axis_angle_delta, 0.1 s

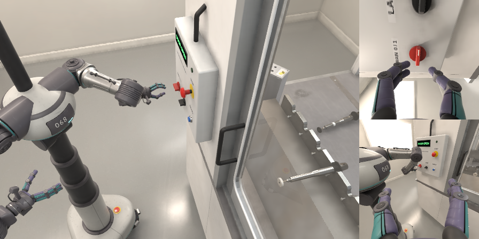R 276 -205 1282, 1 100 -10, 100 0 6, 83, tips 0 -50 96, 8 49 97, -8 49 97. L 247 422 1101, 63 77 -7, -5 -4 -100, 28, tips 0 20 96, 8 -19 97, -8 -19 97. Camera 832 -377 2036, -35 56 -75, 86 52 -2

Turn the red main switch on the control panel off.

right position: 0.0 0.0 0.0
left position: 0.5 0.6 0.0; rotation: -0.24 0.45 0.86 0.1; gripper: 2.8; thumb: 0.0 0.0 0.0; index: 0.0 0.0 0.0; middle: 0.0 0.0 0.0
